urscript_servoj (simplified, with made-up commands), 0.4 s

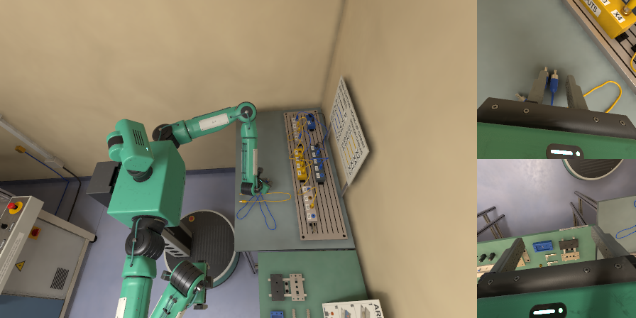R joints 98 90 -62 139 119 -113 54, 299 -386 372, 0 0 -100, 0 100 0, 110. L joints 94 18 -130 111 54 -91 -28, 547 174 54, 47 53 -71, 74 -67 -1, 32. Torso joints 708. Base. Camera 527 -484 1298, -10 55 -83, 99 0 -12
right: servoj([1.7043, 1.5765, -1.0741, 2.4238, 2.0709, -1.9645, 0.9500])
right: rq_move(0)
left: servoj([1.6406, 0.3082, -2.2707, 1.9339, 0.9400, -1.5917, -0.4894])
left: rq_move(182)
set_torso([0.708])
set_base([0.000, 0.000, 0.0000])

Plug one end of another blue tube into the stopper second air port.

right: servoj([1.7039, 1.5774, -1.0746, 2.4236, 2.0703, -1.9643, 0.9489])
left: servoj([1.6204, 0.2928, -2.2708, 1.9203, 0.9408, -1.5985, -0.4746])
left: rq_move(212)
set_base([0.000, 0.000, -0.0004])
